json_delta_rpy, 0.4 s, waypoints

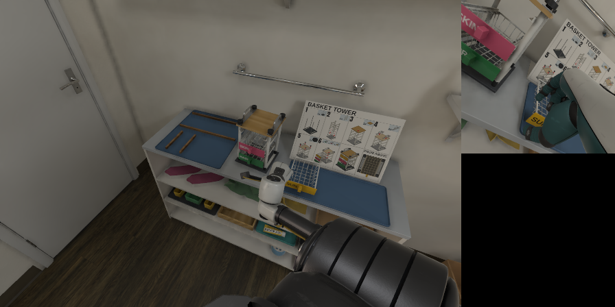R 343 -588 113, 16 -35 -92, 33 -86 39, 28, tips 15 17 125, 15 76 126, 6 44 74, -10 40 66, -21 39 59. Base. Head -43 43. Camera 50 -62 786, 54 -50 -68, -68 -73 0

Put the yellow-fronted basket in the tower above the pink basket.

{"arm": {"position": {"x": -78.5, "y": -86.6, "z": -30.2}, "rotation": {"roll": 2.1, "pitch": 2.2, "yaw": 1.4}, "thumb": {"thumb_x": 0.1, "thumb_y": -0.2, "thumb_z": 0.0}, "index": {"index_x": 0.0, "index_y": 0.1, "index_z": 0.0}, "middle": {"middle_x": -0.1, "middle_y": 0.1, "middle_z": -0.1}, "ring": {"ring_x": 0.0, "ring_y": -0.6, "ring_z": -0.6}, "little": {"little_x": -0.4, "little_y": 0.0, "little_z": -0.5}}, "base": {"forward": -0.1, "left": 0.0, "turn_left": 0.0}, "head": {"pan": 0.1, "tilt": -0.1}}
